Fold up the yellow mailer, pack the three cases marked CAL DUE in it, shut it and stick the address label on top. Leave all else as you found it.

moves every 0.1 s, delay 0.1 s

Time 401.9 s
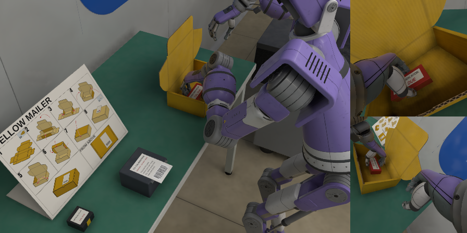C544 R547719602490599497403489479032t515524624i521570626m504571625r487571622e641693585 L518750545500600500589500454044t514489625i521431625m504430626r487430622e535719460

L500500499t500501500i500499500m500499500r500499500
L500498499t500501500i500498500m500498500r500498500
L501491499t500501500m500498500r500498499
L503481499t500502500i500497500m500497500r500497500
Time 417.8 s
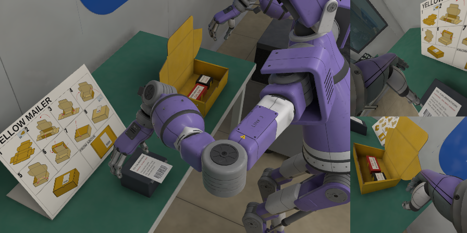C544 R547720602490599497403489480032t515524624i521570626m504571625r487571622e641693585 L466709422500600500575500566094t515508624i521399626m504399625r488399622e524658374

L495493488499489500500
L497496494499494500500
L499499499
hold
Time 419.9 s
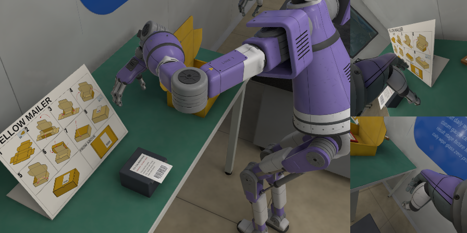C544 R587720656489599500401489504032t515524624i521570626m504571625r487571622e673693616 L461706496500600500580500560094t515508624i521399626m504399625r488399622e508658441

B508484484
B505489490
B502495495
hold
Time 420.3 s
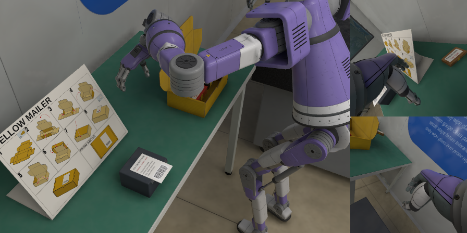C544 R596720665489599500401489509032t515524624i521570626m504571625r487571622e681693621 L462706513500600500583500556094t515508624i521399626m504399625r488399622e507658455

hold
hold
hold
L497504506501499500500
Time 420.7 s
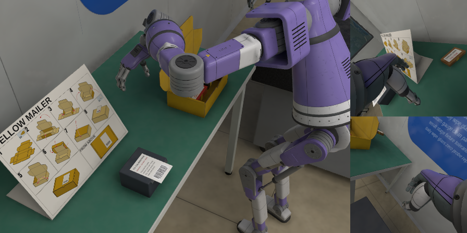C544 R597719665490599501401490509032t515524624i521570626m504571625r487571622e681693621 L462706512500600500583500556094t515508624i521399626m504399625r488399622e507658455

L493509511502499501500
L488515519503498502500
L484520526504497502500
L479521529505497502500
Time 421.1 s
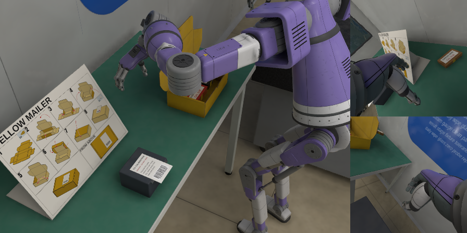C544 R597719665490599501401490509032t515524624i521570626m504571625r487571622e681693621 L459710518499600503582500557094t515508624i521399626m504399625r488399622e504660459

L473521530505497503500
L468519528505497503500
L465517525505497503500
L462518519505498503500e493509526
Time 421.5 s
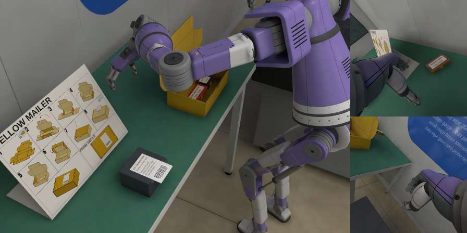C544 R597719665490599501401490509032t515524624i521570626m504571625r487571622e681693621 L447719531496599510579498561094t515508624i521399626m504399625r488399622e499667472

L461520512505498503500e495507523
L462520505505497503500
L466519500505497503500
L474515498504498503500
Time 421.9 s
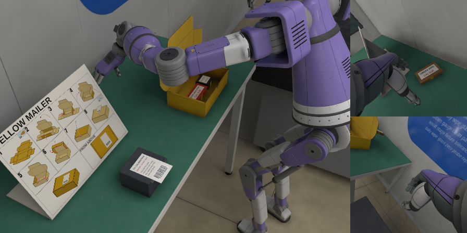C544 R597719665490599501401489509032t515524624i521570626m504571625r487571622e681693621 L431727537492598516577495564094t515508624i521399626m504399625r488399622e496671483

L483509498
L492503499
L497501500
L499500500
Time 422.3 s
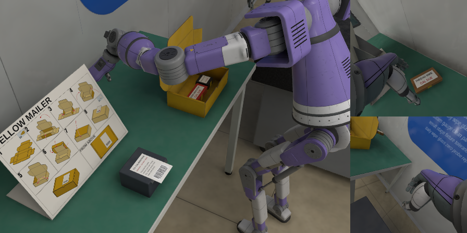C544 R597720665490599501401490509032t515524624i521570626m504571625r487571622e681693621 L423732536490598520576495565094t515508624i521399626m504399625r488399622e496673487

hold
hold
hold
L497506502t500494500i500505500m500505500r500505500
L493513505
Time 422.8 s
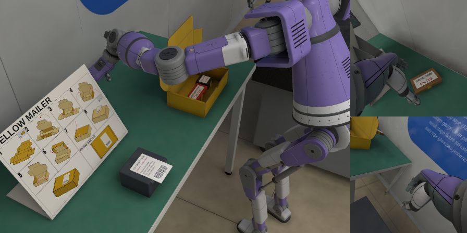C544 R597719665489599501401489509032t515524624i521570626m504571625r487571622e681693621 L422732536489597520576495565093t515508624i521399626m504399625r488399622e496673487

L488522509t499494500m500505500r500505500
L484528512t499494500i500504500m500505500r500505500
L485528514t500494500i500504500m500505500r500505500
L486525515t500494500i500504500m500505500r500505500
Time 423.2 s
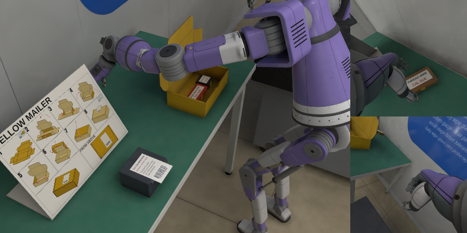C544 R597719665490599501401490509032t515524624i521570626m504571625r487571622e681693621 L416743541490598520576495565078t515499624i521406626m504406625r488406622e497677497

L489519513t500494500i500504500m500505500r500505500
L493513509t500495500i500504500m500505500r500505500
L497506505t500495500i500504500m500505500r500505500
L499501502t500495500i500504500m500505500r500505500
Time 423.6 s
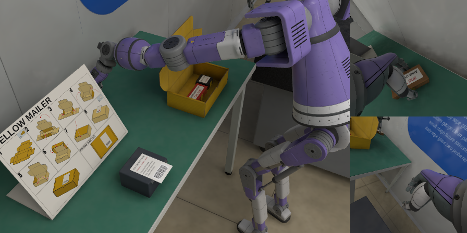C544 R597720665490599501401490509032t515524624i521570626m504571625r487571622e681693621 L413750546490598520576494565065t515492624i521411626m504412625r488413622e499681515

Lt500495500i500504500m500505500r500505500
Lt500496500i500504500m501500500r500505500
Lt500496500i500504500m500499500r500505500
Lt500501500i500504500m500498500r500501500
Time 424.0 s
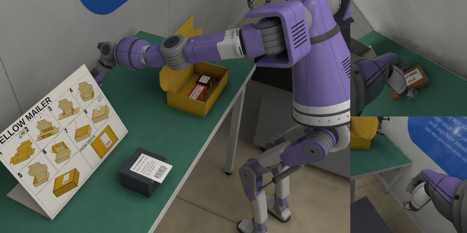C544 R597719665490599501401490509032t515524624i521570626m504571625r487571622e681693621 L412750546489597520576495565057t515488624i521416626m504416625r488418622e500681516

Lt500494500i500503500m500503500r500501500
L500500500501500500500t501478497i500510499m500507499r500503500
Lt502464491i500518497m500511498r500505499
Lt503462489i500521497m500511498r500506499
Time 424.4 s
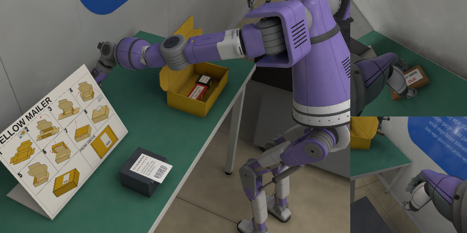C544 R597720665490599501401489509032t515524624i521570626m504571625r487571622e681693621 L412750546489597520576495565053t515486624i521417625m504417625r488419622e500681516

Lt503462489i500523496m500513498
hold
Lr500506499
Lt502462488i499523496
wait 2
L500491500
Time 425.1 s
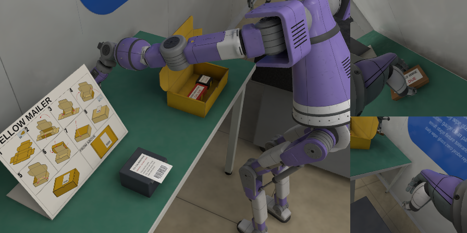C544 R597720665490599501401490509032t515524624i521570626m504571625r487571622e681693621 L412750546489597520576495565052t516485624i520417625m504418625r487419621e500681515

L501481500
L503468499500501500500
L509458499500502500500e490482465
L521458500500505500500e492481456
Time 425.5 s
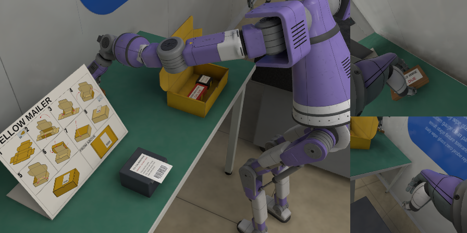C544 R597719665489599501401489509032t515524624i521570626m504571625r487571622e681693621 L413740546489597520576495564052t516485624i520417625m504418625r487419621e497678508

L533464500500508499500
L541468499500510499500
L544468499500511499500
L545470500500512499500
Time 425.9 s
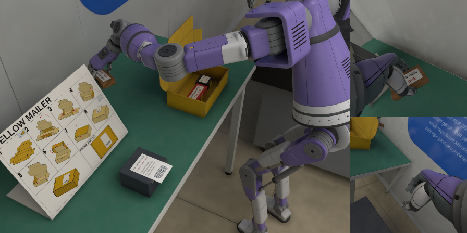C544 R597720665489599500401489509032t515524624i521570626m504571625r487571622e681693621 L428724546491597521584496555052t516485624i520417625m504418625r487419621e496671489

L543470501500512499500t501462488r501506500
L541471500500511499500
L538473500500510498500
L530479500500507498500
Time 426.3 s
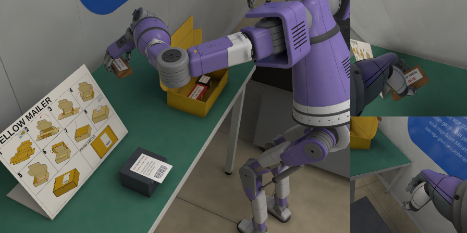C544 R597720665489599501401489509032t515524624i521570626m504571625r487571622e681693621 L447711546494597523592496540052t516485624i520417625m504418625r487419622e498666475

L520486501500505499500
L510493501
hold
hold
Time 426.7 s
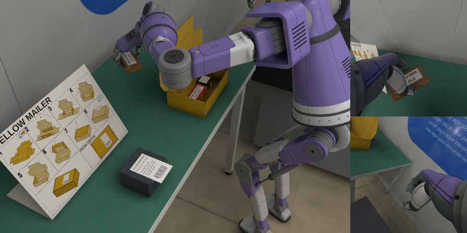C544 R597720665489599501401489509032t515524624i521570626m504571625r487571622e681693621 L454706546497597523594495534052t516485624i520417625m504418625r487419622e499664470

Lt500462488 B499501501
B494503509
B484507524
B473511540
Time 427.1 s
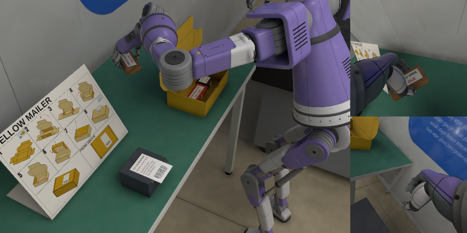C544 R594720663490599500401490507032t515524624i521570626m504571625r487571622e681693620 L454707542497597522593495536052t515485624i520417625m504418625r487419622e500664468

B463514554
B458515562
B457516563
B461515558
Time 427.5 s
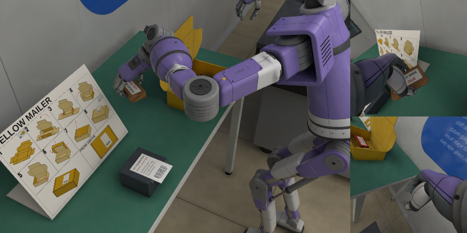C544 R579719641490599499401490490032t515524624i521570626m504571625r487571622e672693615 L461706498493597522586495551052t515485624i520417625m504418625r487419622e516664437

B469512546
B479508532
B491503514
hold
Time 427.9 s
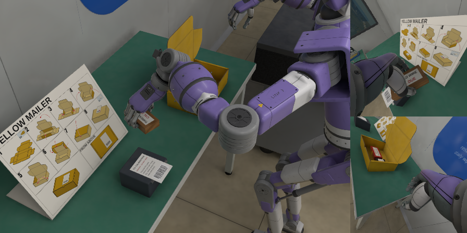C544 R570719623490599498403490478032t515524624i521570626m504571625r487571622e664693608 L472706466490597521579495561052t514485624i520417625m504418625r487419622e536664409

hold
hold
hold
hold
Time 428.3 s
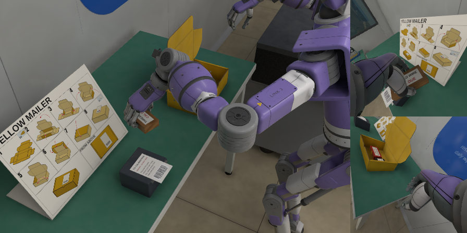C544 R570720625490599497403490478032t515524624i521570626m504571625r487571622e664693608 L471706468490597521579495561052t514485624i520417625m504418625r487419622e536664409

hold
hold
Rt500512500i500512500m500492501r500492501
Rt502524496i500516501m500486494r500486495
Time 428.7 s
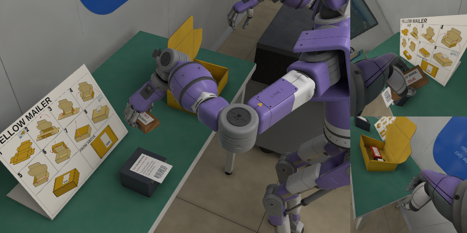C544 R570720625490599497403490478032t515524624i521570626m504571625r487571622e664693608 L471706468490597521579495561052t514485624i520417625m504418625r487419622e536664409

Rt505534486i500516500m500486494r500486495
Rt507533482i501516499m501486493r501486494
Rt507530478i502516498m501487492r502487493
Rt506523478i502516497m501488491r502488492
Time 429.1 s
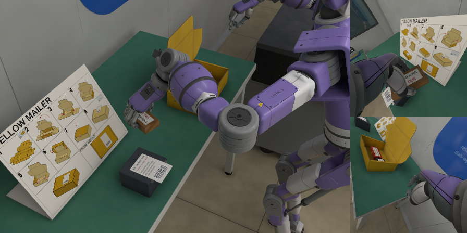C544 R570720624490599497403490478000t520562610i521592626m505553618r488553616e664693608 L471706468490597521579495561052t514485624i520417625m504418625r487419622e537664409

Rt505518481i502516496m500488491r502488492
Rt503510489i502515495m500490490r501489491
Rt501505496i501515494m501490490r501490490
Rt500501501i501513493m500491489r501491490
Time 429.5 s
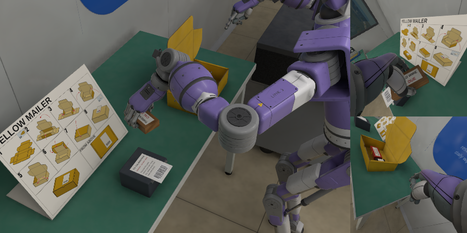C544 R570720624490599497403490478000t526583589i524613621m505537606r490537605e664693608 L471706468490597521579495561052t514485624i520417625m504418625r487419622e537664409

Rt500500499i501511493m500492488r501492489
Rt500500498i501510494m500493489r501492489
R499500500i501511492m500496491r501493489 L501500501
R495502500500498500500i501509493m500499493r501496490 L505500505500503500500
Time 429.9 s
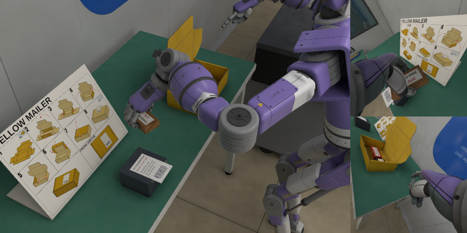C544 R570719624490599497403490478000t526583588i525629612m505527591r491526591e664693608 L471706468490597521579495561052t514485624i520417625m504418625r487419622e537664409

R488505500500495500500m500500494r501498493 L510501510500506500500
R479509500500492499500i501505495m500501495r500500494 L517503517500510500500
R471512500501489499500i501505495m500501495r500501495 L524506523500515500500
R465513499501486499500i500505495m500501496r500501495 L528507526500517500500
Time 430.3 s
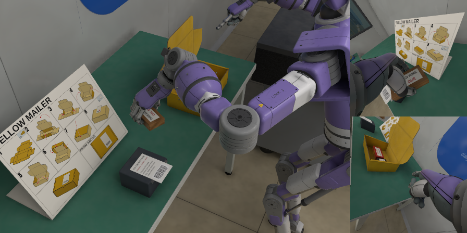C544 R563723624491600496405491469000t526584588i526634608m505527583r492524581e657694610 L477707474493597522586495551052t514485624i520417625m504418625r487419622e537664409

R462514498501485499500i500505495m500502496r500501496 L529507527500517500500
R462513498501486499500i500505495m500502496r500501496 L530507527500518499500
R467512498501488499500i501505495m500502496r500502496 L530505525500518499500
R475508498501491500500i501505495m500502496r500502496 L530504524501518499500
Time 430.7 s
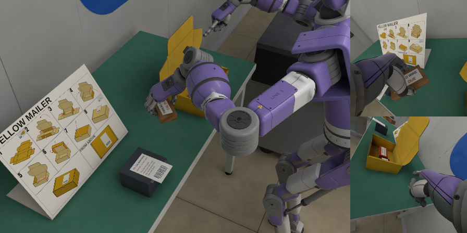C544 R547729624494600496414493450000t526584588i526638604m505530578r492525575e636696610 L490711485499597523596495527052t514485624i520417625m504418625r487419622e537666409

R484505499501494500500i501505495m500502496r500502496 L530504523501518499500e499499502
R493503500i500504494m500502496r499502496 L529504524500518500500
Ri500504494m500502496r499502496 L528505528500518500500
Rm500503496r499502496 L525508535500516500500
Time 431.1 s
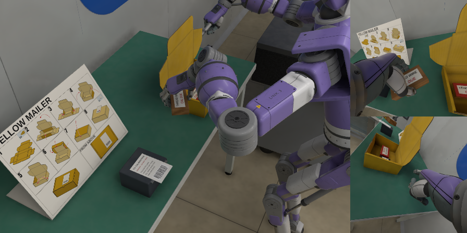C544 R541731623495600496418493443000t526584588i527642599m505532573r491528569e625696609 L503713496505597522600495499052t514485624i520417625m504418625r487419622e537667409

Ri501504494r500503496 L521509541500515500500
Rm500503497r500503497 L516511545500514499500
Rm500503497r500503497 L513511549501512499500e482514540
Rm500503497r500503497 L511511548501511500500e485512541
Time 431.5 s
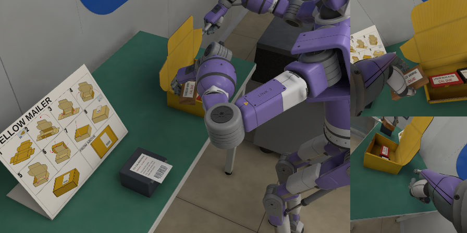C544 R541731623495600496418493443000t526584588i527644597m505536568r491531565e625696609 L512717515511597520597494477052t514485624i520417625m504418625r487419622e531673421

Ri500503496m500503497r500503497 L511511548500511500500e488513542
Rm500503497r499503497 L511511547500511500500e491512541
Rr499503497 L511512545501510500500e494511539
Ri500501498r499503498 L509518534501508501500
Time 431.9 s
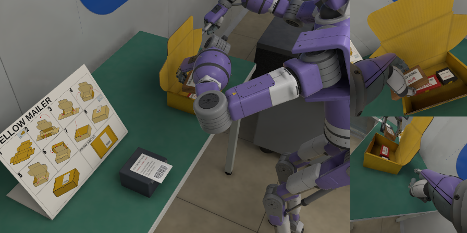C544 R541731623495600496418493443000t526584588i527645595m505540564r490535561e626696609 L517723536514597518592494461052t514485624i520417625m504418625r487419622e525679440

L506525522500505501500
L502531510500502500500
Ri500503496 L500532502501501500500
L500527499
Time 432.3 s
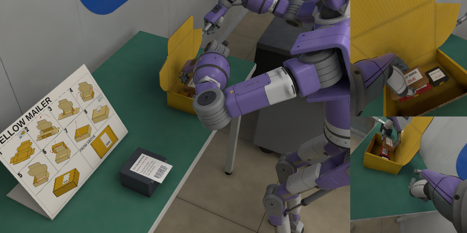C544 R541731623495600496418493443000t526584588i527643597m505540564r490538559e626696609 L519735545515597517589494455052t514485624i520417625m504418625r487419622e525685450

Ri500503496 L500519499e503506499
Ri500501498 L500514500
L500511500t503462488m501513497r500507499
L501508499
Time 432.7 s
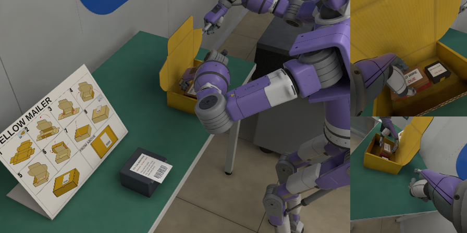C544 R541731623494600496418493443000t526584588i527645596m505540564r490538559e626696609 L519742545515597518589495454052t514485624i520418625m504418625r488419622e527689449

hold
Ri501503496
hold
hold
Ri500501498
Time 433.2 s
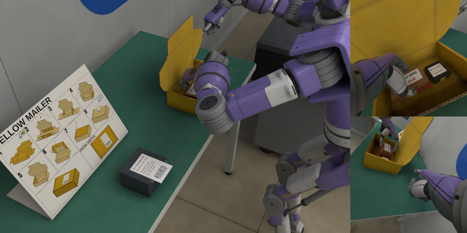C544 R541731623494600496418493443000t526584588i527645596m505540564r490538559e625696609 L519742545514597518589496454052t515485624i520418625m504419625r487420622e527689449

hold
R499500501
Ri500503496
R499500501
hold
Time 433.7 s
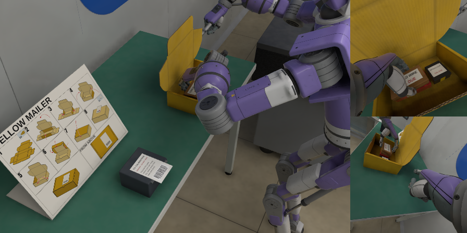C544 R541731623494600496418493443000t526584588i527644597m505540564r490538559e625696609 L519742545514597518589496454052t515485624i520418625m504419625r487420622e527689449

Ri500501498
R498500496
R494501489
R492502482i501503496
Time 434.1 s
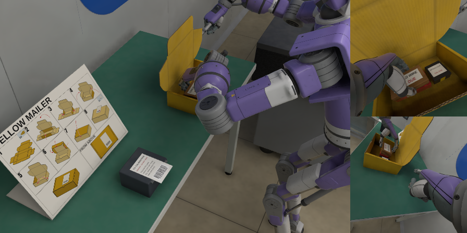C544 R541730623494600496418493443000t526584588i527644597m505540564r490538559e625696609 L519742545514597518589496454052t515485624i520418625m504419625r487420622e527689449

R491502477
R500503475499502501500i500503496
R515505476498507503500i500501499
R525506473498511504500
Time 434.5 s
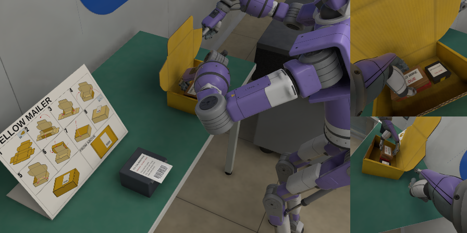C544 R539731613494600496417493444000t526584588i527646595m505540564r490538559e627699607 L519742545514597518589496454052t515485624i520418625m504419625r487420622e527689449

R526507465497513504500i501502496
R518504459497514505500i503504494
R506498457497515506500i505504494
R492493459498514506500i509503494
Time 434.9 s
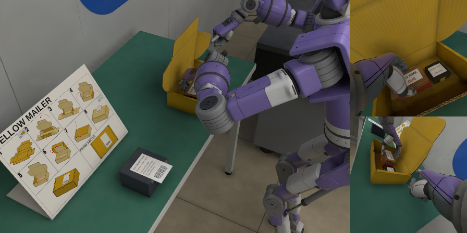C544 R549734599486599495408485462000t526584588i523646595m505540564r490538559e647706603 L519742545514597518589496454052t515485624i520418625m504419625r487420622e527689449

R481489466499512505500i512503494
R473489474499511505500i512501496
R468492482499511505500i508496503e471520479
R471497488500510504500i500492509
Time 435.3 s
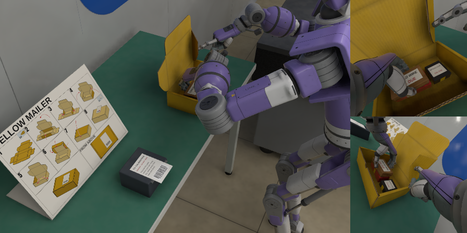C544 R542730584477597496404477483000t526584588i533647591m505540564r490538559e645713596 L519742545514597518589496454052t515485624i520418625m504419625r487420622e527689449

R480501493500507503500i492496507
R496503495500504501500i488497505
R514503494i488497505
R529503493i488497503
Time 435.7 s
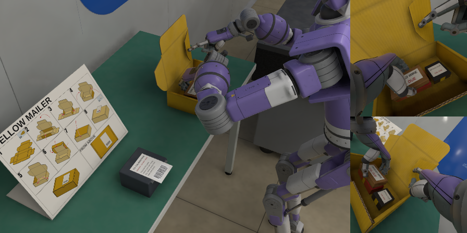C544 R534729580472596498404472494000t526584588i529642599m505540564r490538559e639719589 L519742545514597518589496454052t515485624i520418625m504419625r487420622e527689449

R537504491i491499500
R536504490500500500500i498504495
R526502493i508509490
R515502496i512509490
